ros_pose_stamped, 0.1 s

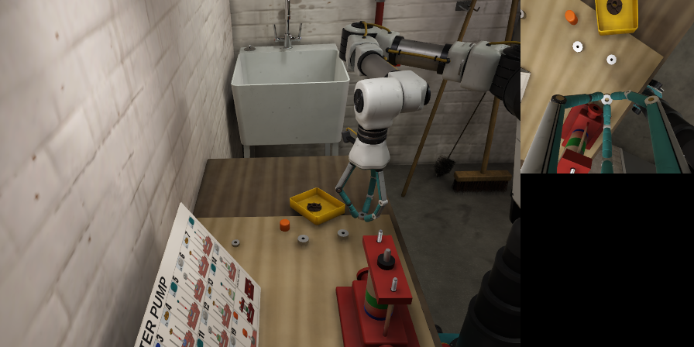R 391 -36 156, 0 0 -100, -100 -2 0, 17, tips 0 -15 199, 12 7 199, -13 7 199. Camera 560 731 788, 7 -83 -56, -100 -5 -5
pose: {position: {x: 0.3907, y: -0.0362, z: 0.1563}, orientation: {x: -0.713, y: 0.701, z: -0.001, w: 0.002}}
gripper: {position: 0.0169}
thumb: {thumb_x: 0.0000, thumb_y: -0.0151, thumb_z: 0.1989}
index: {index_x: 0.0120, index_y: 0.0075, index_z: 0.1986}
middle: {middle_x: -0.0134, middle_y: 0.0075, middle_z: 0.1986}

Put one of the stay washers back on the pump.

pose: {position: {x: 0.3885, y: -0.0084, z: 0.2144}, orientation: {x: -0.713, y: 0.701, z: 0.000, w: -0.001}}
gripper: {position: 0.0025}
thumb: {thumb_x: 0.0000, thumb_y: -0.0095, thumb_z: 0.1974}
index: {index_x: 0.0053, index_y: 0.0032, index_z: 0.1960}
middle: {middle_x: -0.0065, middle_y: 0.0032, middle_z: 0.1963}
